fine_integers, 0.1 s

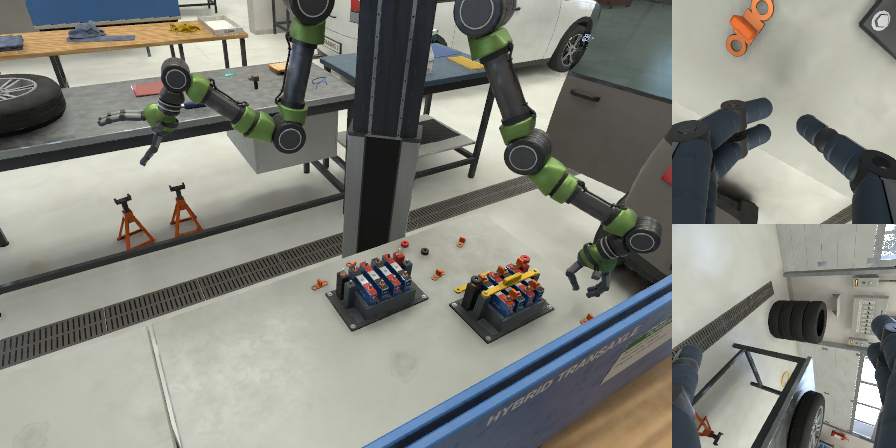R 337 -671 389, 44 -76 -47, 24 -41 88, 126, tips 0 -75 146, 12 74 147, -12 74 147. L 262 642 56, -1 6 -100, -35 -94 -6, 19, tips 0 18 145, 12 -17 147, -12 -17 147. Base. Camera 1259 94 911, -79 -15 -60, -20 98 3
33693,-67093,38930,20053,5414,3179,12610,0,-7486,14558,1152,7369,14672,-1152,7369,14672,26170,64156,5645,-30329,5402,380,1871,0,1848,14546,1151,-1744,14652,-1151,-1723,14672,0,0,0

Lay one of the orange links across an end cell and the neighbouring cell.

33691,-67091,38932,20062,5412,3183,12610,0,-7483,14560,1151,7360,14675,-1152,7360,14675,26548,64218,5820,-29823,8035,456,1916,0,1892,14527,1151,-1732,14656,-1151,-1766,14668,-2,-4,0
